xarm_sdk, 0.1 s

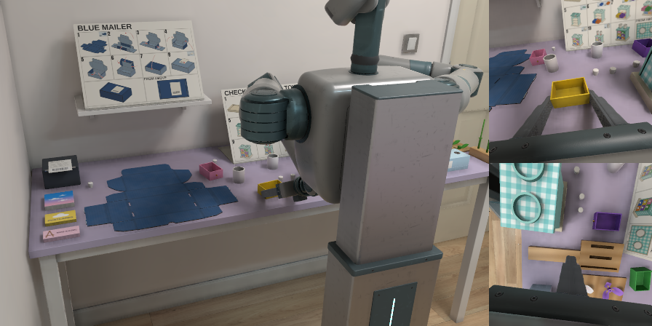R 569 -325 157, 0 0 -100, 100 -2 0, 0. L 439 43 22, 85 15 -50, 17 -98 0, 82. Base. Camera -929 627 762, 87 -30 -39, -32 -95 1
right.set_servo_cartesian([569.3, -324.7, 157.5, 179.9, -0.1, 89.0])
right.set_gripper_position(0)
left.set_servo_cartesian([439.1, 43.3, 21.8, -179.4, -60.3, 9.5])
left.set_gripper_position(541)
base.move(0.0, 0.0, 0.0)

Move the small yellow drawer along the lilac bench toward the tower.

right.set_servo_cartesian([569.3, -324.6, 157.3, 179.9, -0.1, 89.0])
left.set_servo_cartesian([438.8, 44.0, 20.4, -180.1, -60.0, 10.1])
left.set_gripper_position(522)
base.move(0.0, -0.1, 0.0)
